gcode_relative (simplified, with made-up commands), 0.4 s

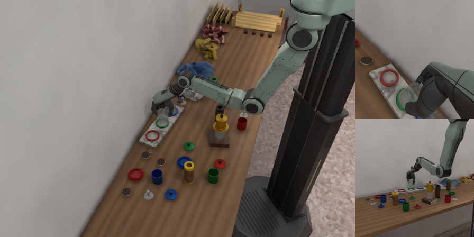R 524 -385 951, 0 0 -100, 85 -53 -1, 31, tips 19 20 149, 19 89 149, 8 53 76, -14 51 68. Base. Camera 902 842 2180, -25 -67 -70, -93 38 -3

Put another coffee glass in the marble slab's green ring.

G91 G1 X-0.3 Y0.3 Z-3.0 A0.0 B0.0 C0.0 S16.3
